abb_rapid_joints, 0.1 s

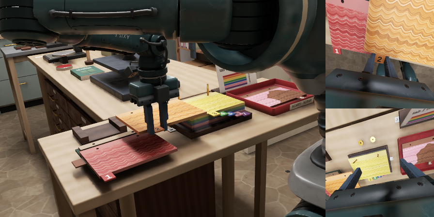R joints 103 39 -103 92 -81 85 62, 502 -186 209, 2 -1 -100, -18 -98 0, 110. L joints 97 48 -114 127 -98 73 -109, 344 173 99, -1 2 -100, -15 -99 -1, 26. Torso joints 448. Base. Camera -252 615 423, 74 -58 -35, -64 -77 -8
T_ROB_R: MoveAbsJ [103.5,38.7,-103.0,92.1,-80.6,85.0,62.0], vmax, fine, tool0;
T_ROB_R: g_MoveTo 109.9;
T_ROB_L: MoveAbsJ [96.7,47.6,-113.7,126.6,-97.6,73.2,-109.5], vmax, fine, tool0;
T_ROB_L: g_MoveTo 26.3;
Set_torso [448.2];
Set_base [0.0,0.0,0.0];

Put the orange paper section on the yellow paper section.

T_ROB_R: MoveAbsJ [103.4,38.8,-103.1,92.2,-80.7,84.8,62.0], vmax, fine, tool0;
T_ROB_L: MoveAbsJ [96.7,36.8,-110.4,122.6,-94.5,73.6,-103.2], vmax, fine, tool0;
T_ROB_L: g_MoveTo 0.3;
Set_torso [449.8];
Set_base [-0.1,0.2,0.0];
